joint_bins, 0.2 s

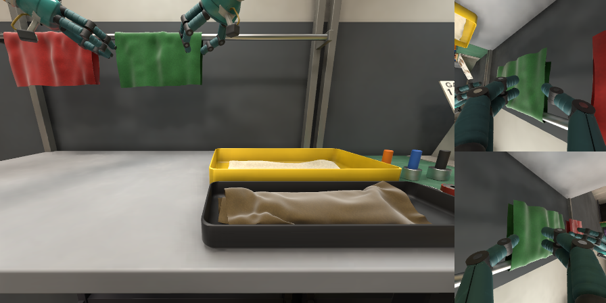R joints 115 43 -56 82 -109 53 116, 672 82 315, 63 62 -46, -71 71 0, 36, tips 0 -27 146, 12 26 147, -12 26 147. L joints 96 85 -48 71 -54 59 53, 675 329 306, 62 -63 -47, 71 70 0, 36, tips 0 27 145, 12 -26 147, -12 -26 147. Torso joints 412. Base. Head 0 13. Camera 193 0 134, 98 0 -22, 0 -100 0

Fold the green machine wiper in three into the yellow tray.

127 127 129 124 127 123 125 73 128 128 128 128 128 128 128 128 128 126 125 130 125 131 124 124 72 128 128 128 128 128 128 128 128 128 128 128 128 128 128 128
